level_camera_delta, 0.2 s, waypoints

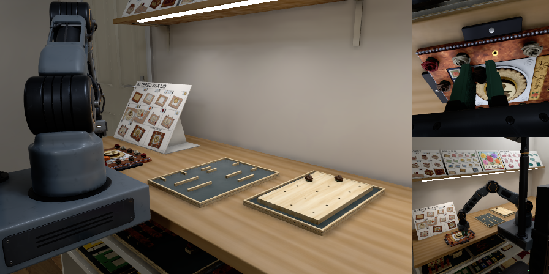R -397 302 1156, 1 100 0, -68 1 73, 17. Base. Camera 1165, 0 22 97, 100 1 0

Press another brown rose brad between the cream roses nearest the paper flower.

R484510512500500500496
